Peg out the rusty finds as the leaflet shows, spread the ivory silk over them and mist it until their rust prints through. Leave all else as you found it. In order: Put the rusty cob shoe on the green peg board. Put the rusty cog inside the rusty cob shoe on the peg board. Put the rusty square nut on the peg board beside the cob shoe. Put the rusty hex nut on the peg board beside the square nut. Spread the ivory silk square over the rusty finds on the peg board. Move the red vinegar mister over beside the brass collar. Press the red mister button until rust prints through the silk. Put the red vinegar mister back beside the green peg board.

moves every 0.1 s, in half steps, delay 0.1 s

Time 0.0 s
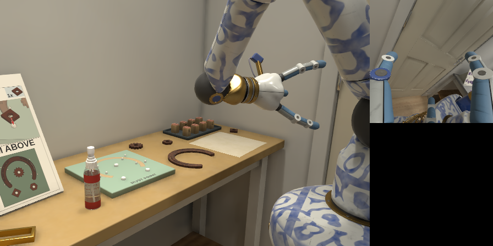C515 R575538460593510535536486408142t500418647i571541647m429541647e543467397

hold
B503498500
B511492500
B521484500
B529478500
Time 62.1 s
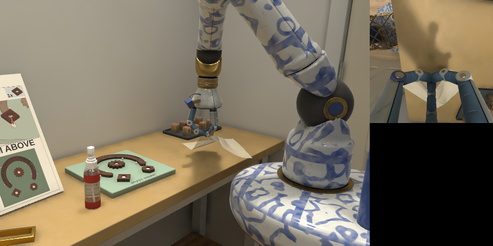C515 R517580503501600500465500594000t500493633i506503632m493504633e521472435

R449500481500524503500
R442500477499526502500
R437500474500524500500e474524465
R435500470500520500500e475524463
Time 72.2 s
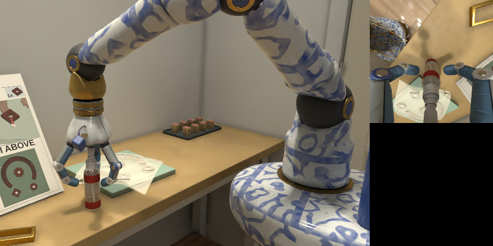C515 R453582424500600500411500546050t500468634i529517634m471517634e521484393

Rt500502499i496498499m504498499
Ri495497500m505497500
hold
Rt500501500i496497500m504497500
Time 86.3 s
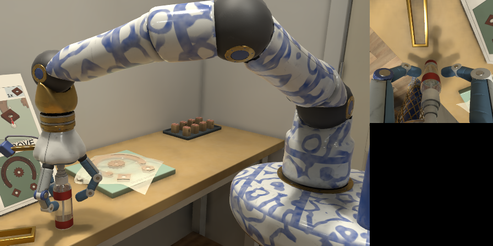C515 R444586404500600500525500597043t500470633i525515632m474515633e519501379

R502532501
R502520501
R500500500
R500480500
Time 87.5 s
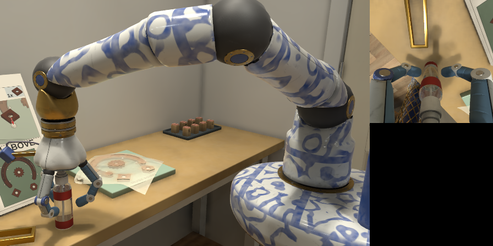C515 R444586404500600500525500597043t500470633i525515632m474515633e519502379

R500482500
R500496500
R500520500
R502540501
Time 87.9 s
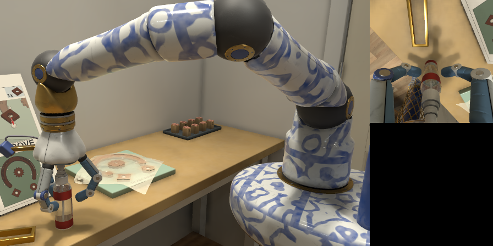C515 R445586404500600500525500597043t500470633i525515632m474515633e519501379

R502532501
R502520501
R500500500
R501480498e507494498
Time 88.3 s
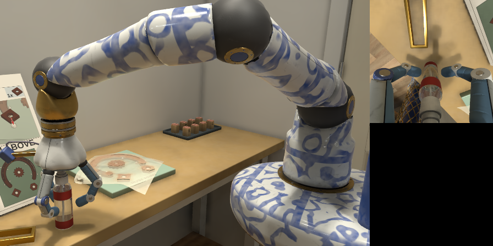C515 R444586404500600500525500597043t500470633i525515632m474515633e519501379

R501482498
R500496500
R500520500
R500540500
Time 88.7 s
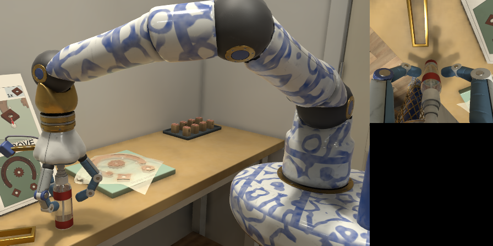C515 R445586404500600500525500597043t500470633i525515632m474515633e519501379

R500532500
R502518501
R500500500
R500480500
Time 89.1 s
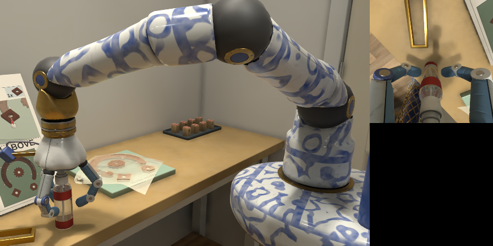C515 R445586404500600500525500597043t500470633i525515632m474515633e519501379

R500480500
hold
hold
hold
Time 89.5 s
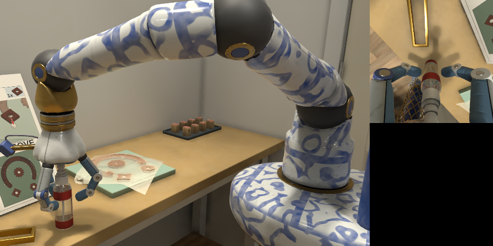C515 R445584404500600500525500597043t500470633i525515632m474515633e519500379

R500492500
R502484501t500504500i498499500m502498500
R502488501t500506500i496498500m504497500
Ri496498500m504497500
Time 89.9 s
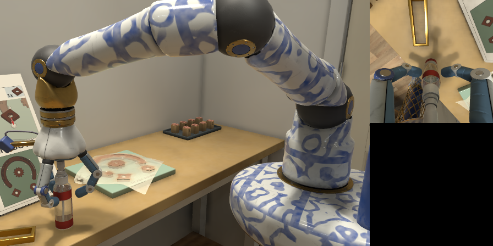C515 R445582404500600500525500597038t500474633i524514632m476514633e520499379

Rt500504500i496498500m505498500
Rt500503500i496498500m505498500
Ri496498500m505498500
Rt500498500i500499500m501500500
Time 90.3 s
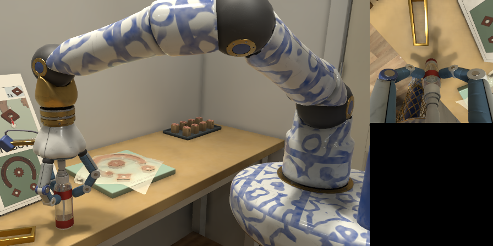C515 R445582404500600500525500597030t500477633i520512633m481511633e520499379

Rt500500498i497498498m503498498
Rt500503497i494497496m505497496
Rt500505497i492496495m507496495
Ri493496496
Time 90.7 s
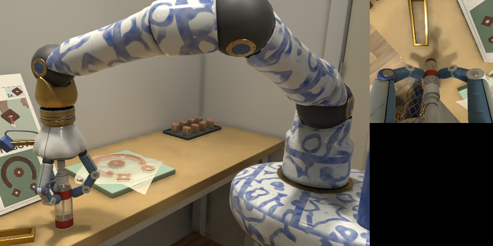C515 R445582404500600500525500597028t500477632i519511632m481510632e520499379

hold
Ri494497497m506497497
hold
hold
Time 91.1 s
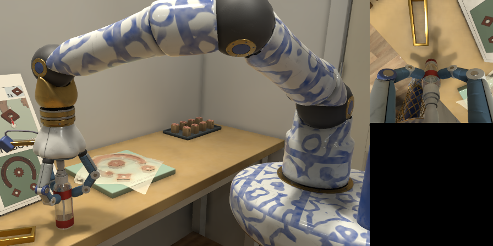C515 R445582404500600500525500597028t500477632i519511632m481510631e520499379

R500494500
R500486500
R500480500e504498498
R500476500500498500500
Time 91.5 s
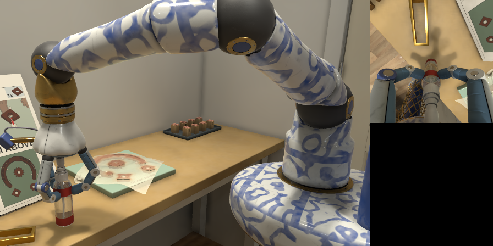C515 R445579404500600500525500597028t500477632i519511632m481510631e520498379

R500484500500484500500
R500494500500466500500
R500498500500444500500
R500498500500428500500
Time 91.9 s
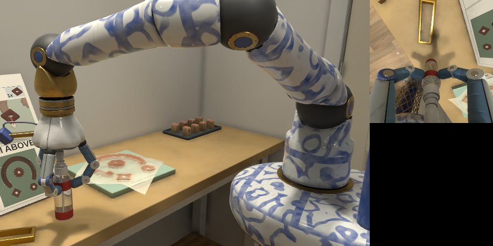C515 R445577404500600500499500600028t500477632i519511632m481510631e520496381

R500498500500422500500e499488512
R500500500500424500500
R500500500500438500500
R500498503500456500500i494496497m507498497
